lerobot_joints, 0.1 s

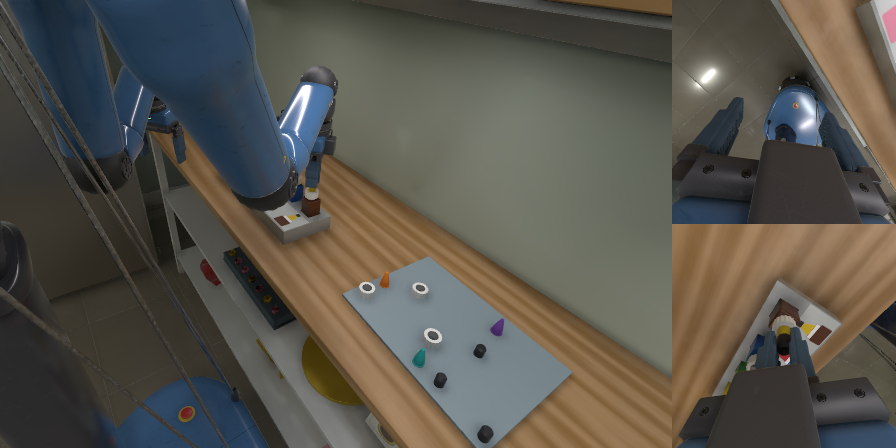R joints -40 28 79 0 -108 88, 478 118 134, 0 0 -100, -74 -67 0, 17. L joints 58 -12 127 0 -113 -17, 227 449 116, 3 4 -100, 66 -75 -1, 94. Torso joints 784. Base. Camera 14 -504 555, 55 61 -57, 79 -61 10
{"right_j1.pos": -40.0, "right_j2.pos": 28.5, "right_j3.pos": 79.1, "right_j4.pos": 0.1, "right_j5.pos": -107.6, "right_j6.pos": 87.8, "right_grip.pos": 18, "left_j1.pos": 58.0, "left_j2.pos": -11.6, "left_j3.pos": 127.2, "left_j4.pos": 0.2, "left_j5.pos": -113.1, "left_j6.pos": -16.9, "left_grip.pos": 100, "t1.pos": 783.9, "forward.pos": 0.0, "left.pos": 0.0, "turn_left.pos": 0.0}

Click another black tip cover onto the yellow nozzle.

{"right_j1.pos": -40.0, "right_j2.pos": 28.4, "right_j3.pos": 79.1, "right_j4.pos": 0.1, "right_j5.pos": -107.6, "right_j6.pos": 87.8, "right_grip.pos": 41, "left_j1.pos": 58.0, "left_j2.pos": -11.6, "left_j3.pos": 127.2, "left_j4.pos": 0.2, "left_j5.pos": -113.1, "left_j6.pos": -16.9, "left_grip.pos": 100, "t1.pos": 783.9, "forward.pos": 0.0, "left.pos": 0.1, "turn_left.pos": 0.0}
